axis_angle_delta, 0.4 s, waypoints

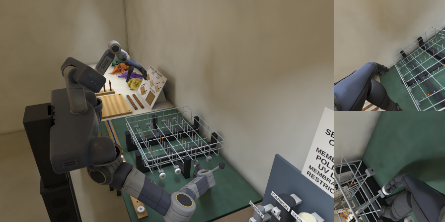R 575 -42 98, 3 100 -3, 43 -4 -90, 46, tips 15 17 124, 24 78 126, 6 77 126, -10 40 66, -21 39 60. L 400 457 447, 0 0 -100, -100 0 0, 96, tips 15 12 123, 21 -106 124, 4 -106 125, -13 -107 122, -28 -104 102. Base. Camera 27 -911 986, 34 81 -48, 92 -39 0

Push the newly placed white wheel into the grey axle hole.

right position: -3.1 -4.0 -0.1; rotation: 0.03 -0.66 0.75 20.8; gripper: 4.7; thumb: 0.0 0.0 0.0; index: -0.1 0.0 0.0; middle: 0.0 0.0 0.0; ring: 0.0 0.0 0.0; little: 0.0 0.0 0.0
left position: 0.0 0.3 -0.1; rotation: -1.00 -0.07 -0.03 0.2
base: 0.0 0.1 0.0
